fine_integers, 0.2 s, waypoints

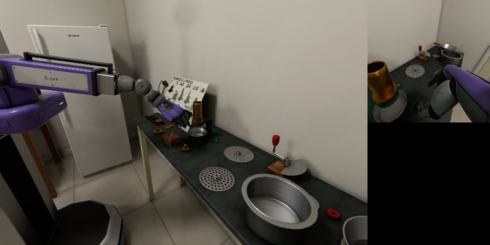R 722 -113 146, 44 28 -85, 53 -85 0, 24, tips 15 16 122, 16 74 123, 6 37 87, -9 31 79, -18 32 70. Base. Camera 594 -784 447, 17 90 -40, 98 -20 -3
72216,-11275,14572,-27719,-7986,-7795,2371,1512,1648,12226,1563,7384,12303,622,3654,8697,-894,3133,7852,-1833,3237,7004,0,0,0

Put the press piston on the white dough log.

70487,-13011,10620,-26347,-8720,-9285,1689,1512,2348,12226,1463,7084,12303,621,3652,8687,-878,3089,7838,-1803,3246,7029,-14,17,0
